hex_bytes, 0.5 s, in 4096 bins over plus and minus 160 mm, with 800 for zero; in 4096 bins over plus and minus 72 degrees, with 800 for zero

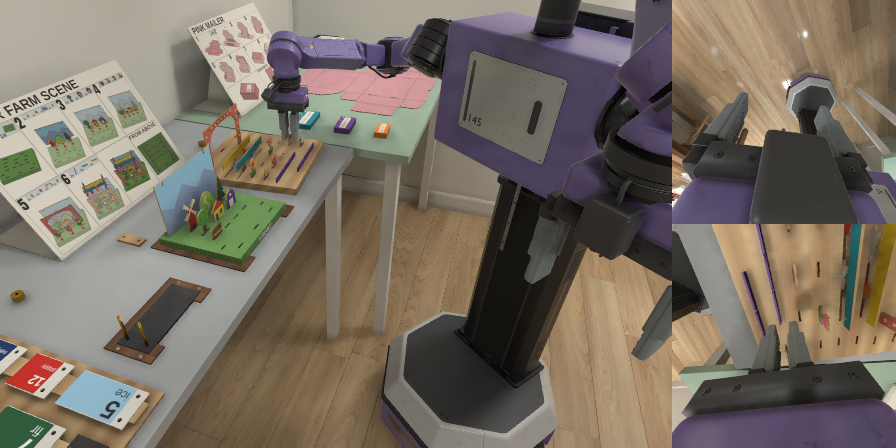R -119 512 1091, 0 100 -2, -97 0 24, 16. L 225 289 279, 0 100 0, -55 0 84, 94. Base. Camera 595, 0 59 81, 100 0 0

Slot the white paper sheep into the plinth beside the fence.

5DF7C68877F17FD7F2D53800800800800800800000800800800
